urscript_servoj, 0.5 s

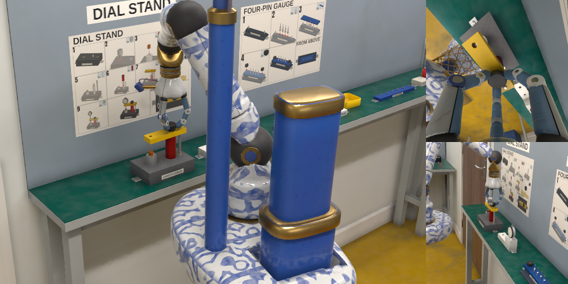R joints -61 26 -68 112 28 61 32, 452 47 151, -1 1 -100, 63 -78 -1, 28, tips 0 -22 146, 19 11 146, -19 11 146. Torso joints 475. Base. Camera -1149 718 895, 81 -41 -42, -44 -90 2
servoj([-1.0707, 0.4515, -1.1835, 1.9521, 0.4878, 1.0728, 0.5634])
rq_move(205)
set_thumb([0.000, -0.022, 0.146])
set_index([0.019, 0.011, 0.146])
set_middle([-0.019, 0.011, 0.146])
set_torso([0.475])
set_base([0.000, 0.000, 0.0000])

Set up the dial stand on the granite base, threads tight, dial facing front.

servoj([-1.1835, 0.6676, -1.4423, 1.9519, 0.7285, 1.2022, 1.4903])
rq_move(231)
set_thumb([0.000, 0.004, 0.132])
set_index([-0.012, -0.006, 0.125])
set_middle([0.012, -0.008, 0.124])
set_base([0.000, 0.000, -0.0001])
